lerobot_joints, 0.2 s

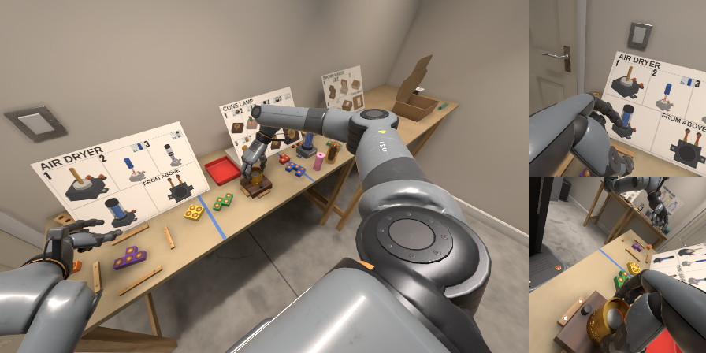R joints 67 68 -73 73 130 -74 -88, 587 -304 84, 1 0 -100, -14 99 0, 52, tips 17 11 124, 27 79 125, 6 79 125, -13 40 65. L joints -1 38 -21 136 3 -68 99, 537 177 170, 46 -56 -69, -77 -63 -1, 29, tips 16 -15 123, 26 -77 125, 6 -44 74, -13 -40 66. Torso joints 696. Base. Head -33 45. Camera 118 -45 594, 59 -39 -71, -55 -84 0
{"right_j1.pos": 66.7, "right_j2.pos": 67.6, "right_j3.pos": -73.0, "right_j4.pos": 73.3, "right_j5.pos": 130.4, "right_j6.pos": -74.0, "right_j7.pos": -88.3, "right_grip.pos": 54, "right_thumb_x.pos": 16.8, "right_thumb_y.pos": 11.0, "right_thumb_z.pos": 123.5, "right_index_x.pos": 26.5, "right_index_y.pos": 79.3, "right_index_z.pos": 124.7, "right_middle_x.pos": 5.6, "right_middle_y.pos": 78.8, "right_middle_z.pos": 124.6, "right_ring_x.pos": -13.1, "right_ring_y.pos": 40.1, "right_ring_z.pos": 64.9, "left_j1.pos": -1.4, "left_j2.pos": 38.2, "left_j3.pos": -21.3, "left_j4.pos": 136.2, "left_j5.pos": 3.0, "left_j6.pos": -67.9, "left_j7.pos": 99.3, "left_grip.pos": 30, "left_thumb_x.pos": 16.3, "left_thumb_y.pos": -15.0, "left_thumb_z.pos": 123.4, "left_index_x.pos": 26.3, "left_index_y.pos": -77.1, "left_index_z.pos": 124.8, "left_middle_x.pos": 5.6, "left_middle_y.pos": -43.8, "left_middle_z.pos": 74.4, "left_ring_x.pos": -13.1, "left_ring_y.pos": -40.4, "left_ring_z.pos": 66.2, "t1.pos": 696.2, "forward.pos": 0.0, "left.pos": 0.0, "turn_left.pos": 0.0, "pan.pos": -33.3, "tilt.pos": 44.9}

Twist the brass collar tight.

{"right_j1.pos": 66.4, "right_j2.pos": 76.1, "right_j3.pos": -76.3, "right_j4.pos": 85.3, "right_j5.pos": 130.4, "right_j6.pos": -56.7, "right_j7.pos": -69.9, "right_grip.pos": 37, "right_thumb_x.pos": 18.4, "right_thumb_y.pos": 35.6, "right_thumb_z.pos": 119.8, "right_index_x.pos": 25.5, "right_index_y.pos": 64.3, "right_index_z.pos": 122.2, "right_middle_x.pos": 5.6, "right_middle_y.pos": 63.8, "right_middle_z.pos": 120.8, "right_ring_x.pos": -13.1, "right_ring_y.pos": 40.1, "right_ring_z.pos": 62.0, "left_j1.pos": -1.4, "left_j2.pos": 38.2, "left_j3.pos": -21.3, "left_j4.pos": 136.3, "left_j5.pos": 2.9, "left_j6.pos": -68.0, "left_j7.pos": 99.3, "left_grip.pos": 30, "left_thumb_x.pos": 16.4, "left_thumb_y.pos": -14.9, "left_thumb_z.pos": 123.4, "left_index_x.pos": 26.0, "left_index_y.pos": -77.0, "left_index_z.pos": 124.8, "left_middle_x.pos": 5.6, "left_middle_y.pos": -43.8, "left_middle_z.pos": 73.9, "left_ring_x.pos": -13.3, "left_ring_y.pos": -40.6, "left_ring_z.pos": 66.3, "t1.pos": 695.6, "forward.pos": 0.1, "left.pos": 0.0, "turn_left.pos": 0.0, "pan.pos": -33.1, "tilt.pos": 44.9}
